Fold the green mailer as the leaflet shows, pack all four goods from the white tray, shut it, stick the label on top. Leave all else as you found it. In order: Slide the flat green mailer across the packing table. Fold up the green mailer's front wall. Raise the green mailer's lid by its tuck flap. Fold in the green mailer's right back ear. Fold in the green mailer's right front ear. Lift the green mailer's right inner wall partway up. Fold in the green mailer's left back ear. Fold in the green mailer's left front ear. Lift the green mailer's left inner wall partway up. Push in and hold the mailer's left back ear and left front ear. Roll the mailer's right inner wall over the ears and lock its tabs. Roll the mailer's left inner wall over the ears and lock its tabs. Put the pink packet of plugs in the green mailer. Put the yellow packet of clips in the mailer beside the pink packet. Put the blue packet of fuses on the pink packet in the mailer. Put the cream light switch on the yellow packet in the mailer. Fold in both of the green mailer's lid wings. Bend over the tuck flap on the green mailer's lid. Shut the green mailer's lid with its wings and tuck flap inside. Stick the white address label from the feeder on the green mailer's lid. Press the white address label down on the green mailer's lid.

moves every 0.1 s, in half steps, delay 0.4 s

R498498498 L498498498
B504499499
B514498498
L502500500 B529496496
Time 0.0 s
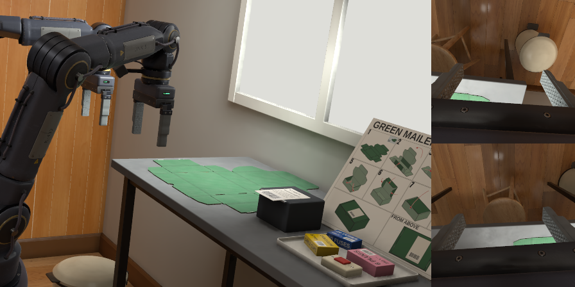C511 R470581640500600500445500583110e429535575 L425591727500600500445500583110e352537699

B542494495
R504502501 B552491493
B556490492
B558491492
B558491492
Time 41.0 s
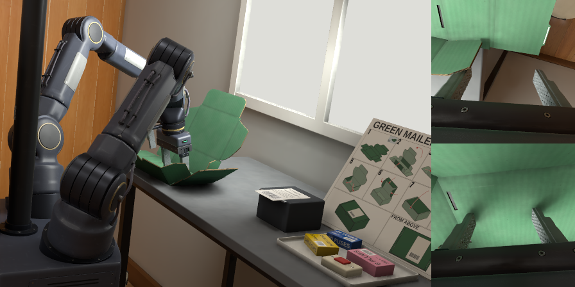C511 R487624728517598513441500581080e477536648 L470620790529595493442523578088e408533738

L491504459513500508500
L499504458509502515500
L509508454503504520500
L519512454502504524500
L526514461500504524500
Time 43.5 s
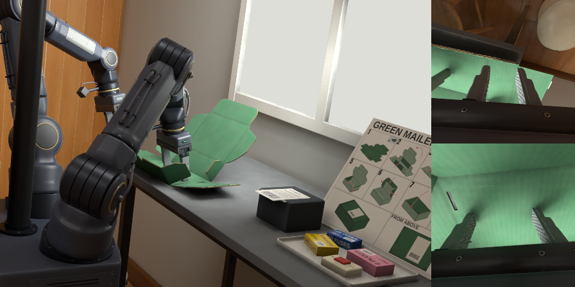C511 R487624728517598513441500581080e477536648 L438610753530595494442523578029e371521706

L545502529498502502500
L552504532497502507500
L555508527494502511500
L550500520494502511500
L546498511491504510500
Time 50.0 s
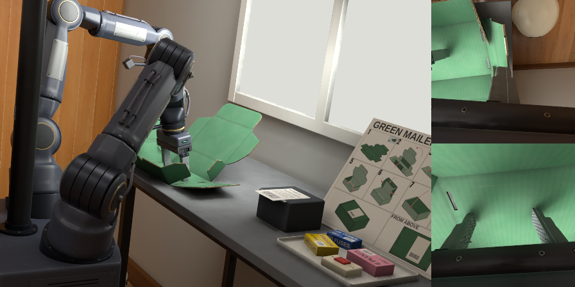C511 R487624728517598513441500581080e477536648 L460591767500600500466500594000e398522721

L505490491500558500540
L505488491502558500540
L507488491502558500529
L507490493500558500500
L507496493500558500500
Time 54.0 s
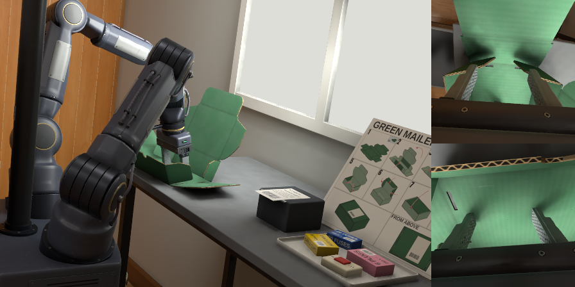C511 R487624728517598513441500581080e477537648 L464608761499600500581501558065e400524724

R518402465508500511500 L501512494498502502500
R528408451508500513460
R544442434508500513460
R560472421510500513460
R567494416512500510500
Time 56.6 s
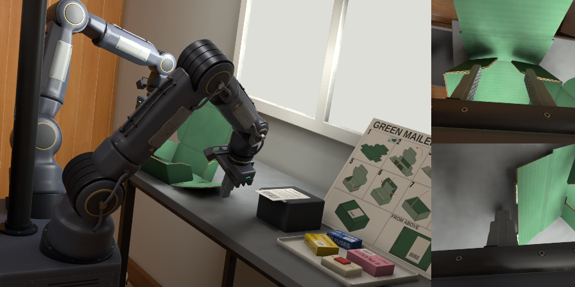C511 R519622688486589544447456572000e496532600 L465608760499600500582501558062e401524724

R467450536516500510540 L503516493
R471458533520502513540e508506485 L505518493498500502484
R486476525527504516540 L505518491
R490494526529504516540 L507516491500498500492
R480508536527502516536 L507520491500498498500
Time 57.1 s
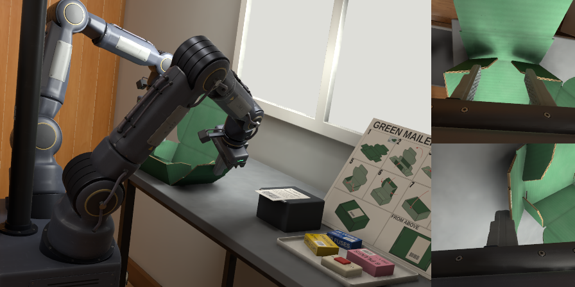C511 R513608696481580556452442566000e494530598 L465608760499600500581501558061e401524724

R467512544520500513500 L505520493500500498492
R462510551 L503522495500500498500
R464508551499502496500 L502518498
R471508545490504489500 L500518498500500498500
R480510538482506479495
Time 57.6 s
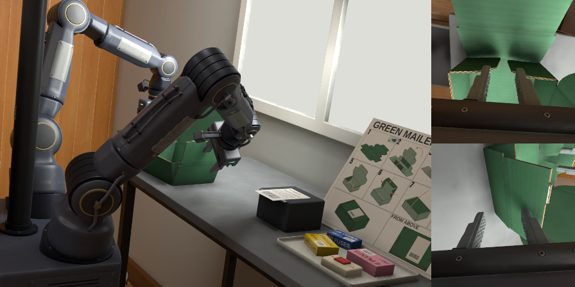C511 R507605705473562573463423552057e500535595 L466610758499600500581501559028e402524724

R488510536476510467500
R493514532471512460493
R502518522469512457500
R509522515466512455500e408474580
R510526511464508455500
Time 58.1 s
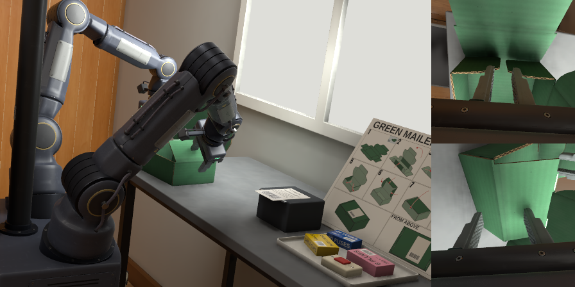C511 R500608717481570569457431558058e498533606 L467611758500600501581499559025e402524724

R507532505463504461500
R504534501467504469500
R504534497472502476494
R503532495475500482500
R503530495482500487490
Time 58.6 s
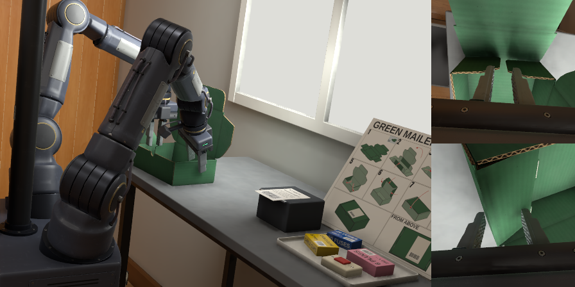C511 R500613722517587545443471577050e475525627 L467611758501600501581499559024e402524724

R505524491
R503520493498500500490
R507512491498500502490
R507508491498500500490
R508508487498500500490
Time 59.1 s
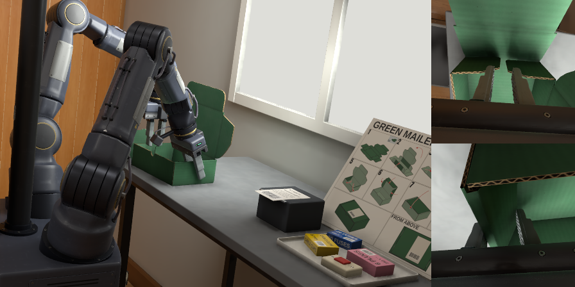C511 R501620722535590526441500581036e464527641 L467611758501600501581499559024e402524724

R510508486498500500490
R508506487496502499490
R506506489494502499490
R505508491494502499490
R505508493496500499491
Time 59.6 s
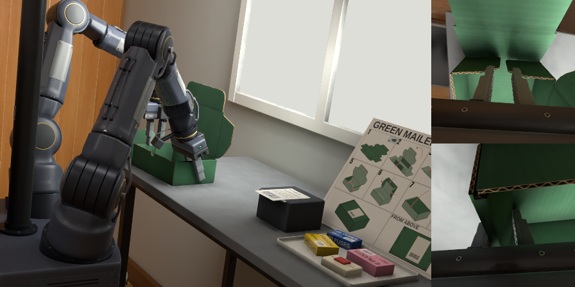C511 R502621721534590527441498580024e464527641 L467611758501600501581499559024e402524724

R503508493496500499492
R501508496496500501493
R500508498498502500495
R500508500498502500495
R500508500498502500495
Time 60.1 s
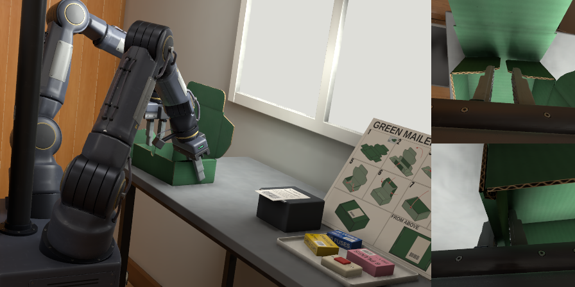C511 R503621719534590527441499580012e464527640 L467611758501600501581499559024e402524724

hold
R500508500500502502510
R502506500500500502504
hold
R504504499500502500500
R506498501503502495500
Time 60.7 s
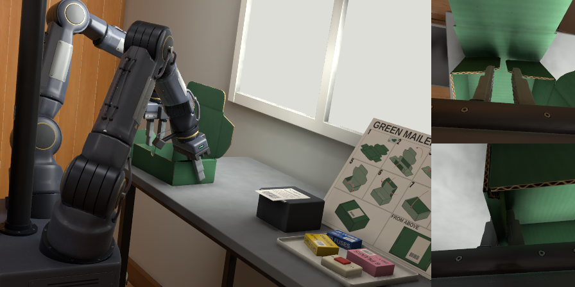C511 R503621719535590525441500581009e464527640 L467611758501600501581499559024e402524724

R511490506510500486500
R514488510515500479500
R516488512516500477500
R513490508515500481495
R507498503509500490500
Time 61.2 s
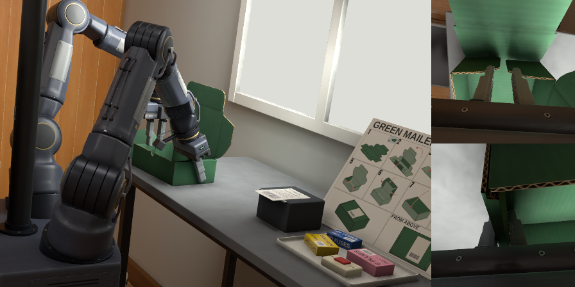C511 R504622720536590526441500581013e464527641 L467611758500600501581499559024e402524724

R504504499
R502510500
R502514500
R502520500
R502524500
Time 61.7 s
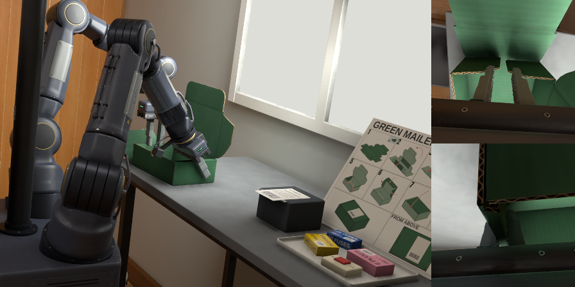C511 R507619722549579537440500580010e454526642 L467611758501600501581499559024e402524724

R502526498
R502524498
R502526498
R502528498
R502530500
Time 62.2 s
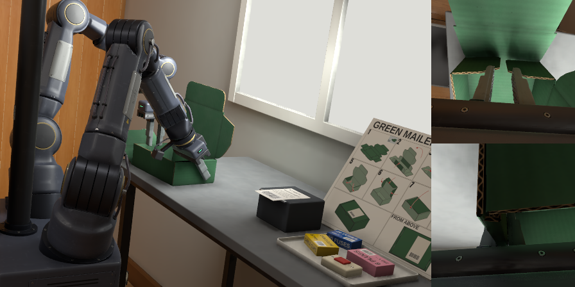C511 R507621722549579537440499580010e453527643 L467611758501600501581499559024e402524724

R502532500
R502534500
R504534499
R504534499
hold
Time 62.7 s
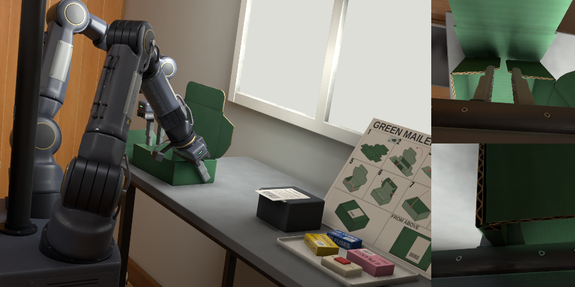C511 R507622722549579537440499580010e454527644 L467611758501600501581499559024e402524724

hold
hold
R504512499501502496514 L500512498498500502495
R504494499 L499506496
R504484499 L499484496500498500500
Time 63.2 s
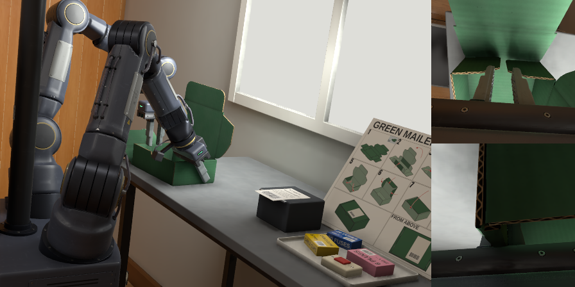C511 R507622722548580536440499580010e455527644 L467611758501600501581499559024e402524724

R504478501 L498462498500494498500
R500482500 L492448503497480496473
R498484498 L487448510495462495500
R495474495498500502500 L486462516493450493500
R493456493495500507500 L485476519490446491500
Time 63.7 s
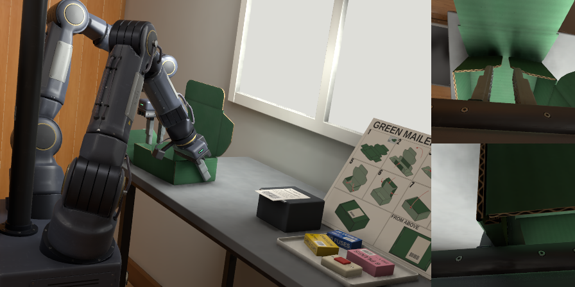C511 R507620722548580536441500580012e455527643 L467608758500600500580500560022e401524724

R490436491492500511500 L485482519492446491500
R481426493488500516540 L481484519492444491500
R452444502484500523540 L481488521491446493500
R421476513479500530540 L478490528489446494500
R414514522477500532540 L473496535487446494500
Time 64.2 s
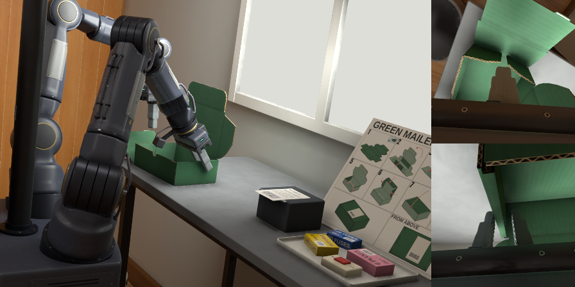C511 R506612721547582534441500581024e456525638 L464598763507600495551500586000e397522722

R431548522480500528540 L470500537485448494500
R462572514485500519533 L466506542483446497500
R493578505492500511500 L465508544481448497500
R505564503497500507500 L465508544481448497500
R504548501499500504500 L463510547481448497500
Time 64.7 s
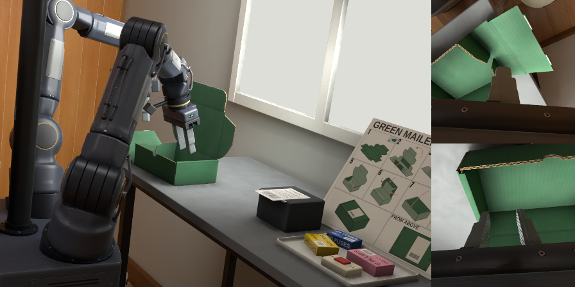C511 R490605725525595519441500581045e461525638 L457596771517598491502509600000e393522721

R500530500 L467530544481454495500
R502518498 L472552537479462493500
R502510498 L484574525480476491500
R500508498 L496584511486492490500
R500508498 L498576502490500491500
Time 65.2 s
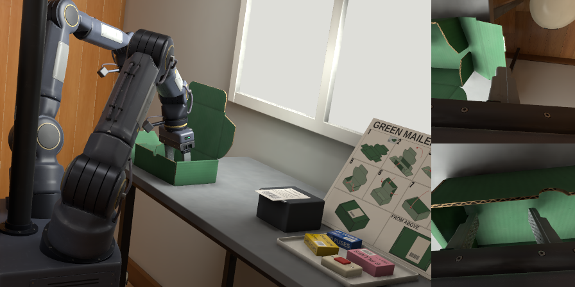C511 R488622727517598512441500581071e465532649 L448599783526595484455526585000e395524725

R500512498 L500556500493500493500
R500516498 L500532500
R500520498
L500498498
hold
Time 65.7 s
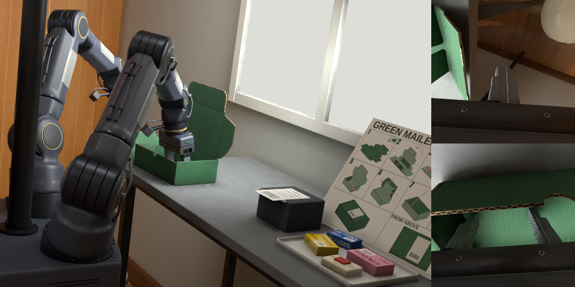C511 R488624727517598513441500581071e465533650 L445620789537589474446543572000e401532738

hold
L525468478
L546438458498500498500
L547436454492500491500
L534450460485498482540
L526458459481498481540
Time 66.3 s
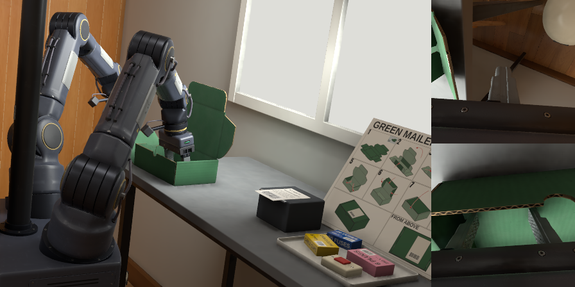C511 R488624727517598512441500581071e465533650 L445621788537589474446543572000e401532738

L521460458479498481540
L522472472476496478540
L522486484475496474538
L525502478476498476500
L530510463479498483500
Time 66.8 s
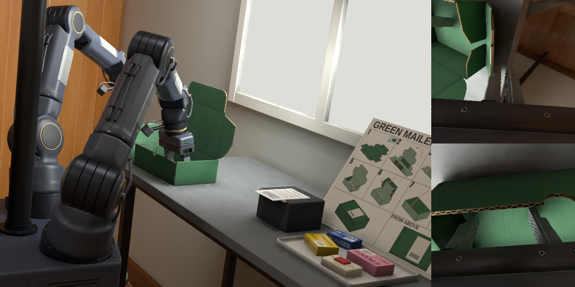C511 R488624727517598512441500581071e465533650 L456606777548581465451558566013e398528732

L538512449486500490500
L542510445497500496500
L539506451509496505500
L532506462520494509495
L532510472533492513500
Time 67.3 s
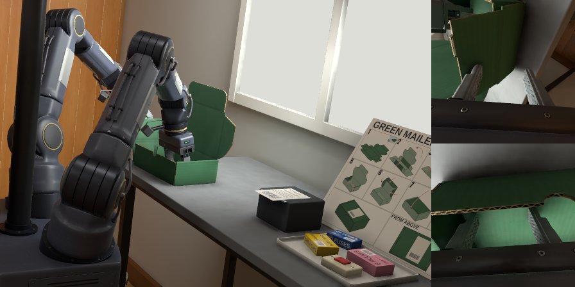C511 R488624727517598512441500581071e465533650 L463605769562561451463578550058e398530736

L529512481541490516492
L527518490552488518500
L520524499558488521500
L513528504557490523500
L509530505548494522500
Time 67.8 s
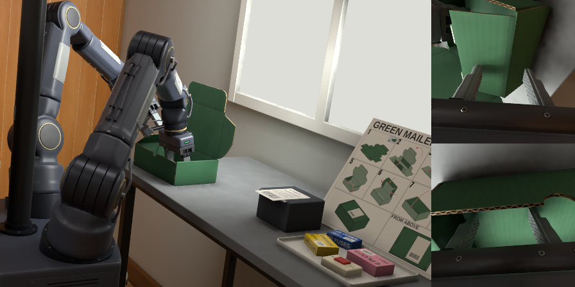C511 R488624727517598512441500581071e465533650 L472608759560572465456566560058e396526729

L507532503540498522500
L502532502534500521494
L499532504528500520500
L497530505521500517485
L495520505511500508500
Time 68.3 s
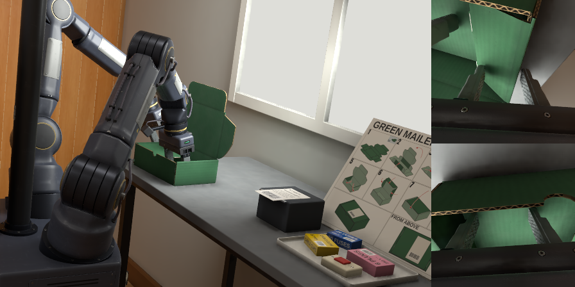C511 R488624727517598513441500581071e465533650 L476615759546589508442522578050e392521719

L496516503502500502490
L493512505498500500490
L493508505498500502490
L491508510500500502490
L490508512500500502490
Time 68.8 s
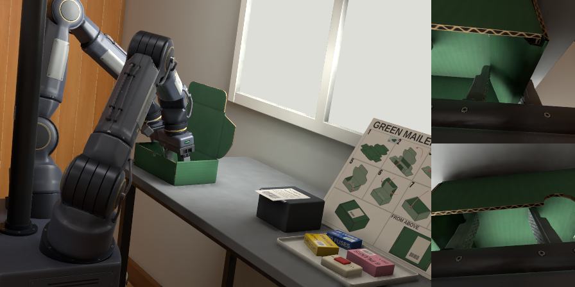C511 R488624727517598513441500581071e465533650 L476621760535590526440500580030e399521718

L490506512501500504490
R499520496 L491506510503500506490
L493508507503498504490
L493508505503498504490
L495508505503500504491
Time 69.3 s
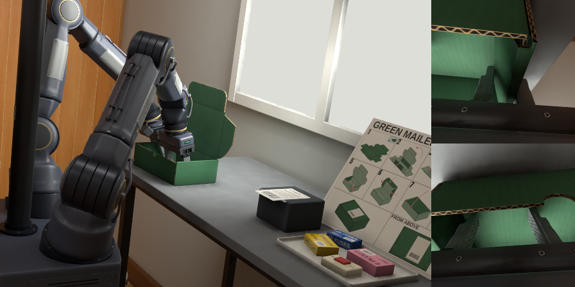C511 R488624727517598513441500581071e465533650 L475621761536590524441502581023e398521719

L496508503503500504493
L498508498501500504495
L498508498500500502507
L499508496
L501510496
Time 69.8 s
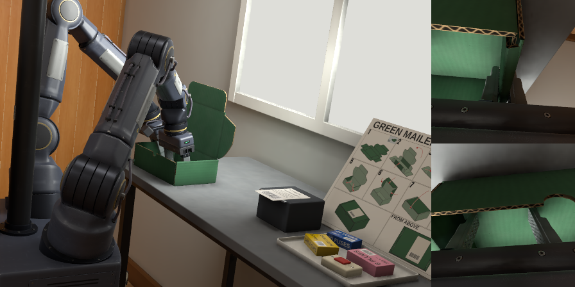C511 R488624727518598513441500581071e465533650 L474621762535590525441501580010e398521719

hold
hold
hold
L498500500500500500483
L498498500
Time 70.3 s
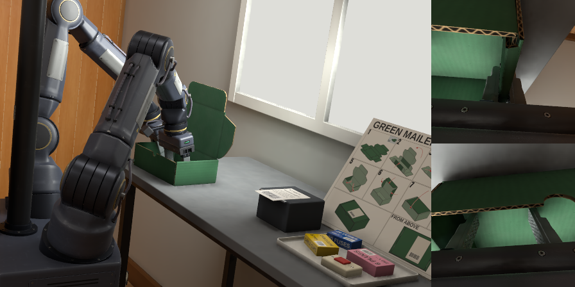C511 R488624727518598513441500581071e465533650 L474621762534590526440500580013e399521718

L498498500
L498498500
hold
hold
hold
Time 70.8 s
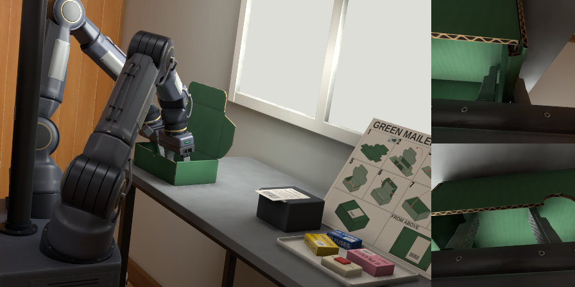C511 R488624727517598513441500581071e465533650 L474622762534591525441500580017e400521719

hold
L500496498500500500510
L500494498500500500504
L502492500502500498500
L502490502503500495500
L507488505508500489500
L512488510515500481500
L516488512517500479500
L516490510515500479495
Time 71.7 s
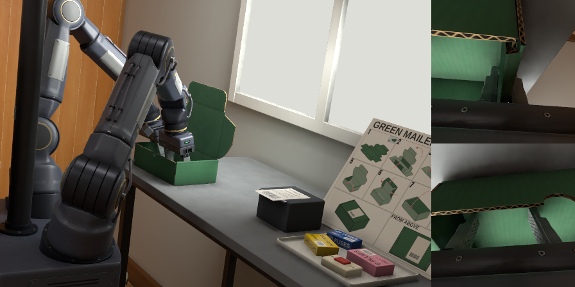C511 R488624727517598513441500581071e465533650 L474622763535590526441500580013e399521719

L509496505510500486500
L507502503
L504508501
L502512502500500500497
L502518502500500500506
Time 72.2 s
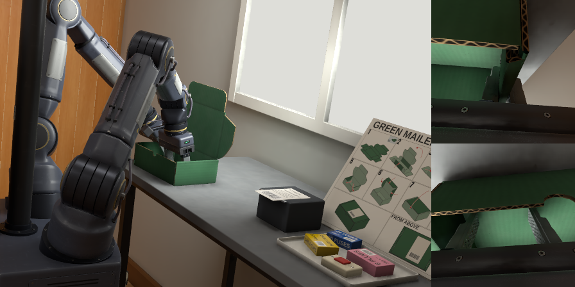C511 R488624727517598513441500581071e465533650 L477619765549580536441500581009e398520716

L502522502
L502526502
L502530502
L502528502
L502528502
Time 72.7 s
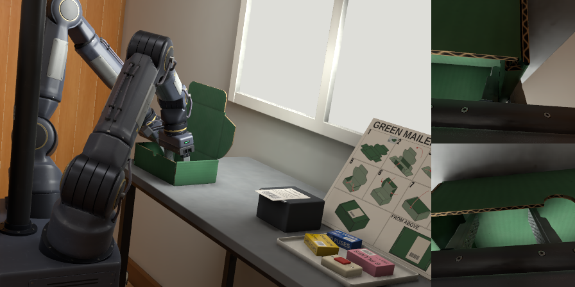C511 R488624727518598513441500581071e465533650 L478620765551578537441500581010e399520716

L502528502
L502530502
L502532502
L502532502
hold
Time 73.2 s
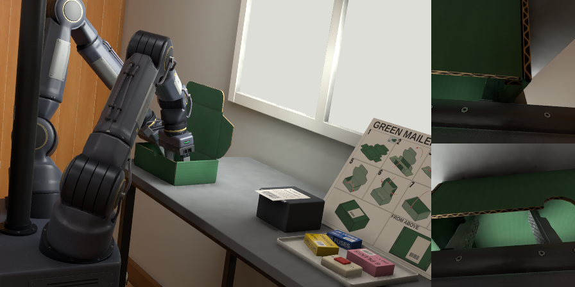C511 R488624727518598513441500581071e465533650 L478622765549579537441500581010e401520716

hold
hold
R504484499495498507500 L503510504501500496514
R508444499493498509490 L503492504
R508398489 L503482504
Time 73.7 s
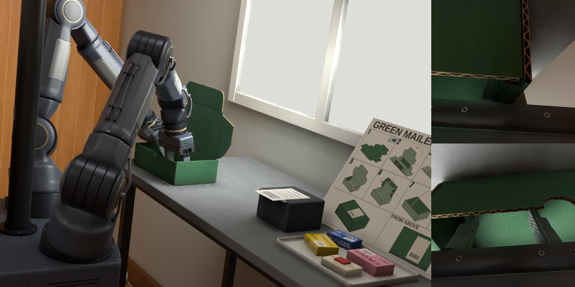C511 R488624727518598513441500581071e465533650 L477622765548580536441500581010e401520717

R506380465500500502470 L503478504
R514406427502500498500 L500482500
R529436394505500493500 L500484500502500500500
R540462374507500491500 L497470496499500504500
R546478373505502493525 L493452495495500509500
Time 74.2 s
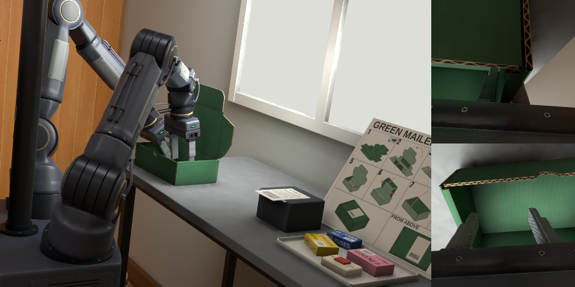C511 R490610725514599510441500580071e466532647 L478620765549579536441500581022e398521716

R557488377503512495500 L489432494492502511500
R572494383502526500500 L485418492488508516507
R583500391503538504500 L481418495489524518500
R595506397501546508500 L478426502489542520500
R596508403501548508500 L477440506489550518500
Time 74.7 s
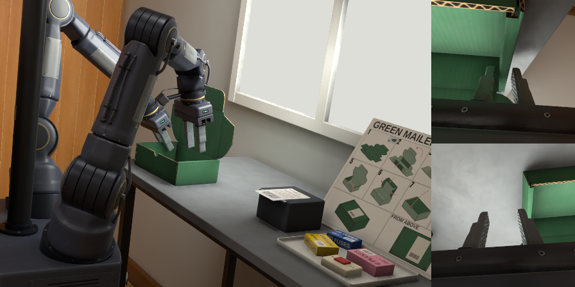C511 R500596696519597515442499581041e466519618 L477611765546582534441499581024e393520716

R596508403501548508500 L475448506490554516500
R593508402501548508500 L475452506492554513500
R595508399501550508500 L473452508492554513500
R593508402501550508500 L473456508492554513500
R596508403501548508500 L473456510492554513500
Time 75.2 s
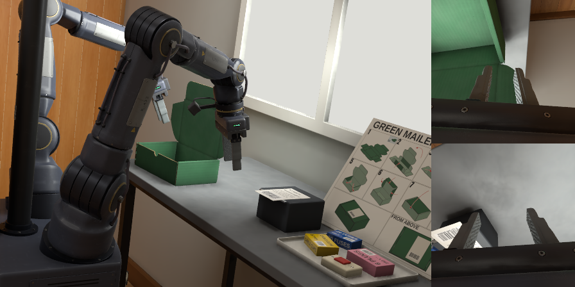C511 R526597665518598509481495598066e470519600 L471590765538592509474501597031e386520715

R595508401501548508500 L478456512492554513500
R594506404501548508500 L486460514494554511500
R595506401501550508500 L501470518497554505500
R594508404501550508500 L516482524498554498500
R593508402501548508500 L535492529499554492500
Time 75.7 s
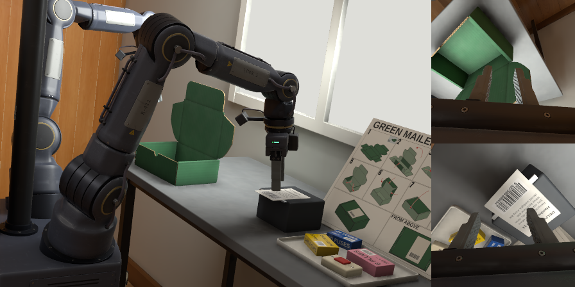C511 R550599641513599503523494597066e476521600 L465579768527596488519507598031e393521719

R595508401501548508500 L548498535500554486500
R590506408501546506500 L548502531502546486500
R585504413501544506500 L536502524502538488500
R568502430501536504500 L518500511501520492500
R552502447501526504500 L505500503499506496500
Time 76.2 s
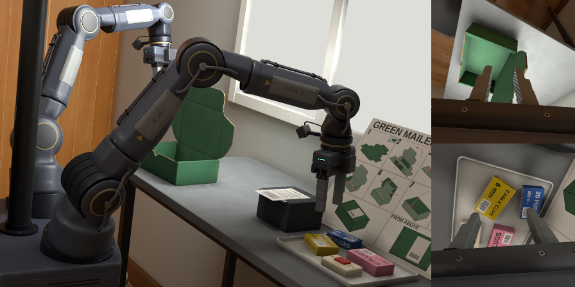C511 R578601612504600500568497573066e498533606 L471573776517595474568508573031e412529731

R528500471500514502500 L498498500
hold
hold
R498498500500500498500
hold
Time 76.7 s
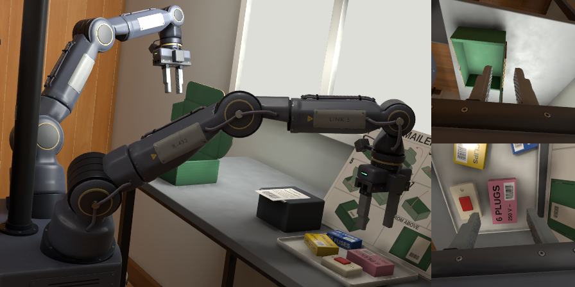C511 R595603595499600500586501550066e517553602 L476573779518594471581503559031e418534736

hold
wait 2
R496496501
L496498501
R496498499
L498500500
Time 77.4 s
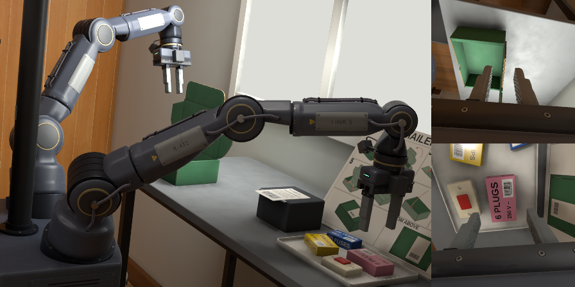C511 R595603595500600500587500550066e518555601 L476573779518594471580503559031e418534736

hold
hold
R498520498
R498544498
R496562499
R498566498
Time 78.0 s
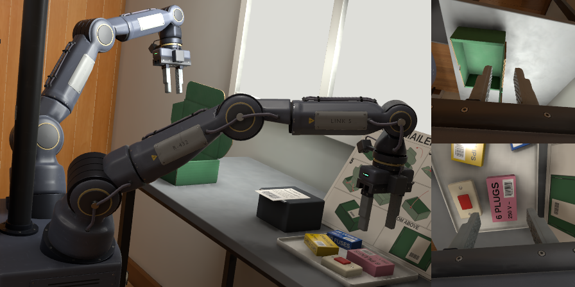C511 R595603595500600500587500550066e517554601 L476573780518594471580503559031e418534736

R498558498
R498548498
R498524498
hold
hold
